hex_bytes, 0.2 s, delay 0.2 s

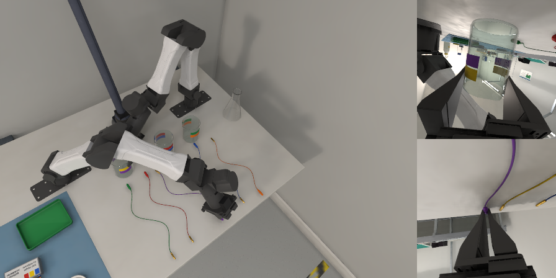R 113 888 298, 50 79 -36, 59 -1 80, 7. L -238 829 469, -40 34 -85, 90 -1 -43, 70. Camera 905, 7 82 57, 100 -8 0

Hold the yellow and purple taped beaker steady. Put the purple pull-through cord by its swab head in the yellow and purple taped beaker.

7B481C60076D765790FFF8008008008008008001F3
